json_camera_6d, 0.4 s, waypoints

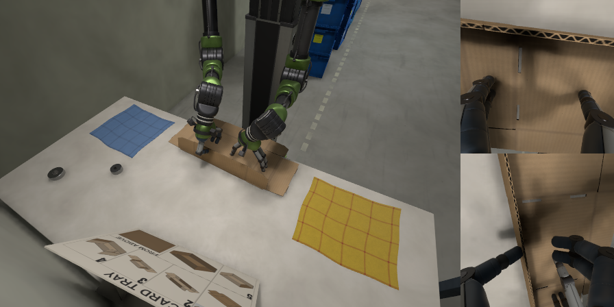R -78 -25 863, 11 53 84, 52 -75 41, 39, tips 0 -28 129, 12 28 130, -12 28 130. L 74 27 872, 2 66 75, -86 -37 35, 126, tips 0 76 145, 12 -74 146, -12 -75 146. Base. Camera 693, -2 -66 -76
{"right": {"position": [-0.078, -0.025, 0.863], "rotation": [-0.849, -0.388, 0.358, 0.516, -0.753, 0.408], "gripper": 0.039, "thumb": [0.000, -0.028, 0.129], "index": [0.012, 0.028, 0.130], "middle": [-0.012, 0.028, 0.130]}, "left": {"position": [0.074, 0.027, 0.872], "rotation": [-0.506, 0.653, -0.563, -0.862, -0.368, 0.348], "gripper": 0.126, "thumb": [0.000, 0.076, 0.145], "index": [0.012, -0.074, 0.146], "middle": [-0.012, -0.075, 0.146]}, "base": [0.000, 0.000, 0.000]}

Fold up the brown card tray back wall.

{"right": {"position": [-0.077, -0.025, 0.865], "rotation": [-0.849, -0.388, 0.358, 0.514, -0.761, 0.396], "gripper": 0.037, "thumb": [0.000, -0.026, 0.129], "index": [0.012, 0.026, 0.130], "middle": [-0.012, 0.028, 0.130]}, "left": {"position": [0.074, 0.033, 0.880], "rotation": [-0.507, 0.655, -0.560, -0.862, -0.372, 0.344], "gripper": 0.118, "thumb": [0.000, 0.071, 0.148], "index": [0.012, -0.070, 0.148], "middle": [-0.012, -0.068, 0.149]}, "base": [0.000, 0.000, 0.000]}
